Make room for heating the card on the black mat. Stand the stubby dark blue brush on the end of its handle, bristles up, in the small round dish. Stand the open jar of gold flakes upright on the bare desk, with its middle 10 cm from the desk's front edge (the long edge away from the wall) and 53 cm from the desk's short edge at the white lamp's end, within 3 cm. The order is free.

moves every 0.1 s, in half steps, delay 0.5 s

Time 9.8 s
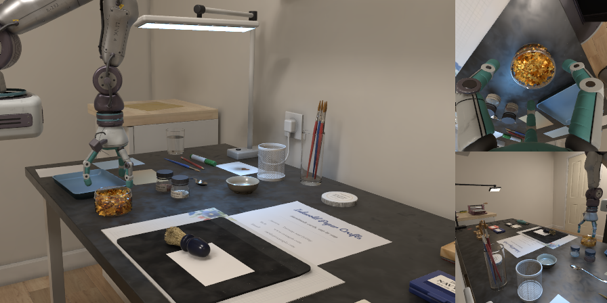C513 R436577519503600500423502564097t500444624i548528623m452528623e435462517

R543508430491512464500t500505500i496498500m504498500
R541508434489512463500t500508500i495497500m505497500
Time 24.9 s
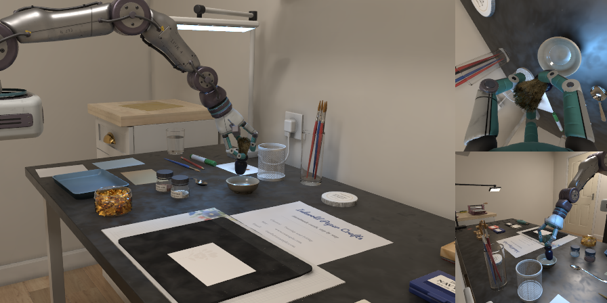C513 R514572563550584520414546522023t500483620i516509621m483510622e443489536

R499500497
hold
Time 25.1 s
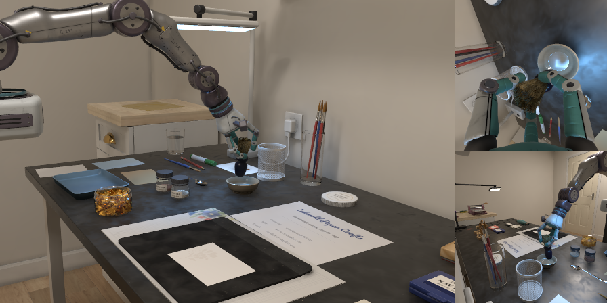C513 R514572563549585519413549506023t500483620i516509621m483510622e443490536

hold
hold
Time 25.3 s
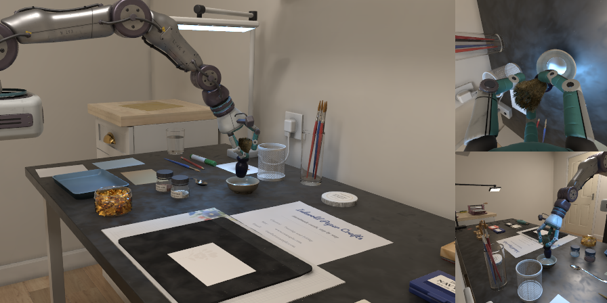C513 R515572564548585519415551489023t500483620i516509621m483510622e444490536

hold
hold
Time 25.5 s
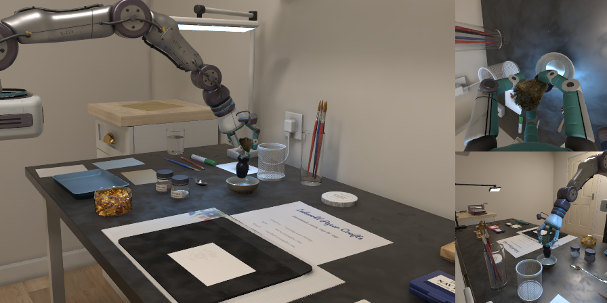C513 R515572563549585519416551485023t500483620i516509621m483510622e444491536

hold
hold
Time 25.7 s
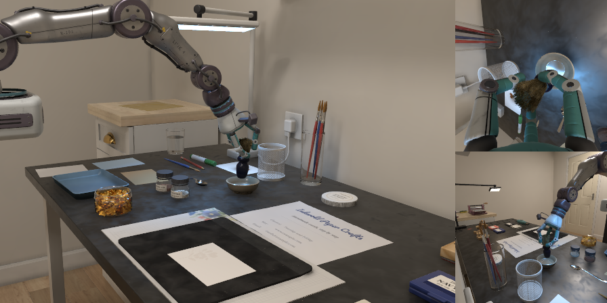C513 R515572563549585519416551485023t500483620i516509621m483510622e444491536

hold
hold
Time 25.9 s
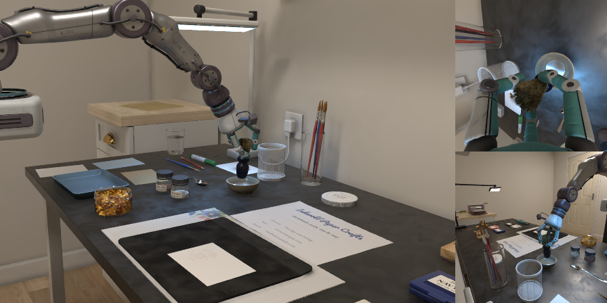C513 R515572563549585519416551485023t500483620i516509621m483510622e444491536

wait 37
R497506498502500497500
R497514498502498492500
R497518498503498488500
R497520498504498486500
R497520498503498490500
R497518498
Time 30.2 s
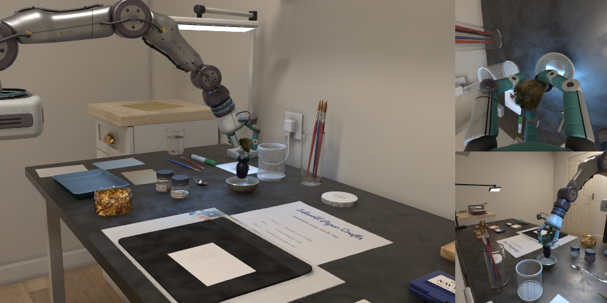C513 R515573563549585519416552485023t500483620i516509621m483510622e444491536

R499514497501500498500
R499510497
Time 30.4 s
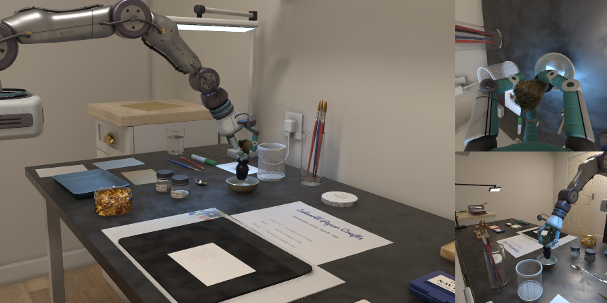C513 R514574563552583520418555485023t500483620i516509621m483510622e444491536

R499504497
hold
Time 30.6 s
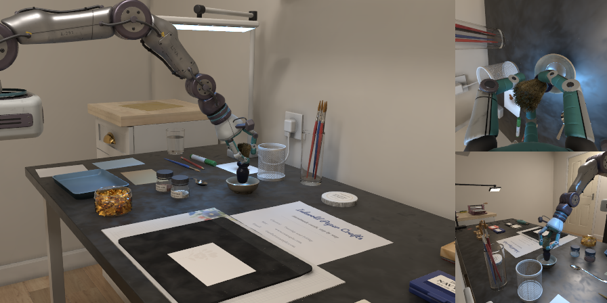C513 R514577563555580522420559485023t500483620i516509621m483510622e444492536

hold
hold
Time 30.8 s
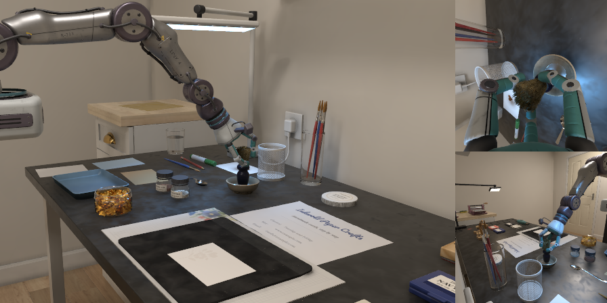C513 R514579564556580522421560485023t500483620i516509621m483510622e444494536

hold
R499500497
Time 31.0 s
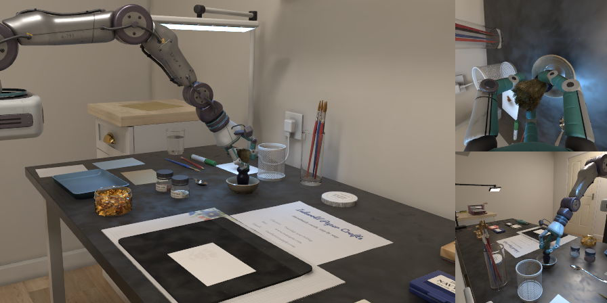C513 R514580563556580522421560485023t500483620i516509621m483510622e444494536

R499502497
hold
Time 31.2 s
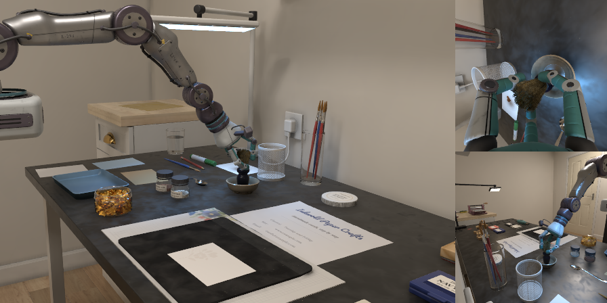C513 R514580563556580522421560485023t500483620i516509621m483510622e444494536

Rm507496497
hold
hold
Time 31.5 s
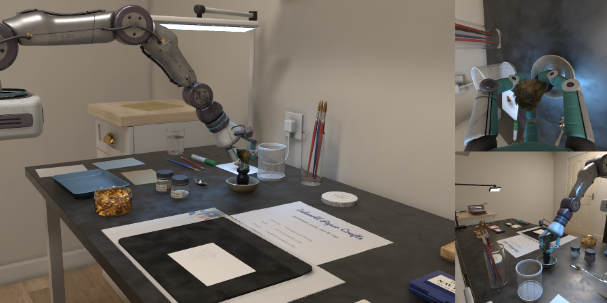C513 R514580563556580522421560485023t500483620i516509621m483510622e444494536

hold
hold
Rt500498501i496498498m504498498
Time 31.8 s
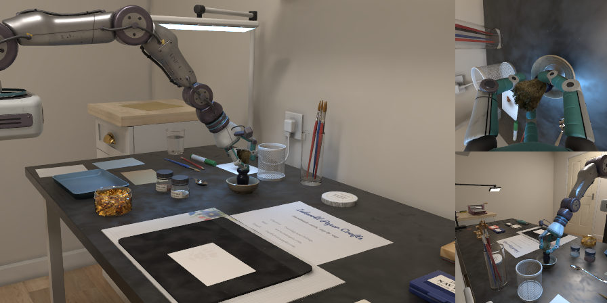C513 R514580563556580522421560485023t500483620i516509621m483510622e444495536

Rt500493502i503502500m497501500
Rt500490503i507504502m493504502
Ri508505502m493504502
Rt500495501i509505503
R498500499i509505503
Ri509505503
Rt500497500i512507503m498501500
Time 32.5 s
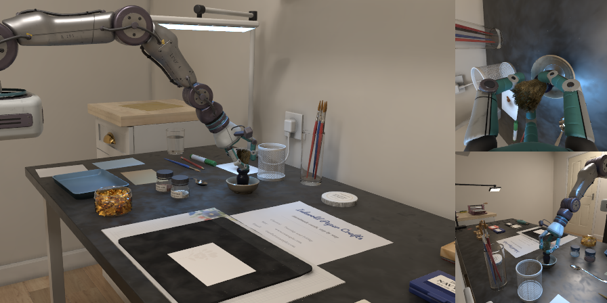C513 R514580563556580522421560485027t500479621i517510621m482510622e444495536

Ri513507502
Ri513508502
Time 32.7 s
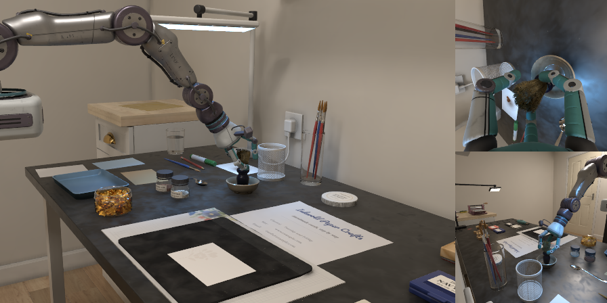C513 R514580563556580522421560485037t500474623i519511621m477513623e444494536

Ri512507502
Rt500497500i513508502m497502500
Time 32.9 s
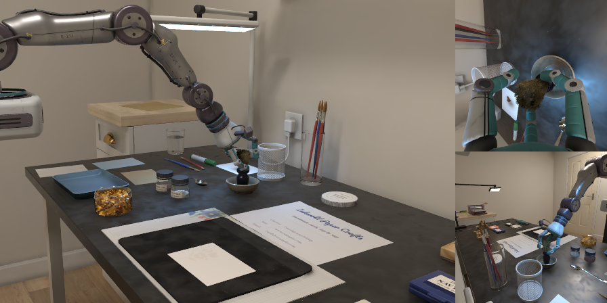C513 R514579563556580522421560485039t500473623i520511622m476514623e444494536

R498502503i512507502
R498498503t500495500i513507501m495503500
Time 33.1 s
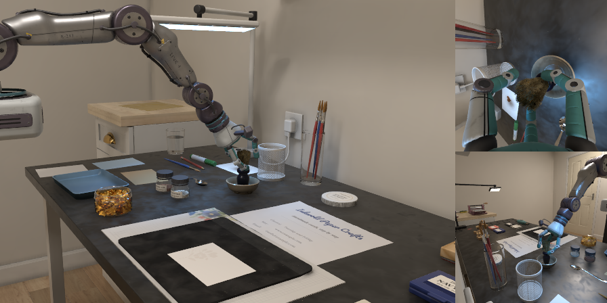C513 R514579563557579522421560485042t500471623i522513622m475514623e444494536

R501486503i499500500
R498476499t500495500i496498499m495503500
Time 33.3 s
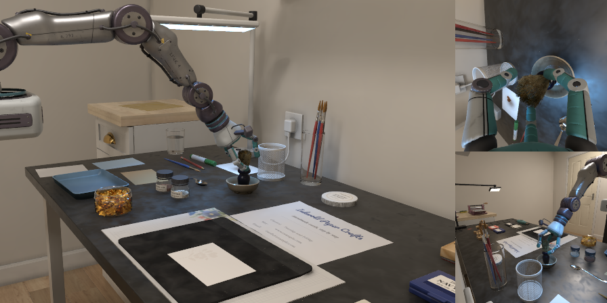C513 R514579563557579522421560485046t500470623i526515622m475515623e444494536

R497468498
R495460497t500495500i499499499m495503499
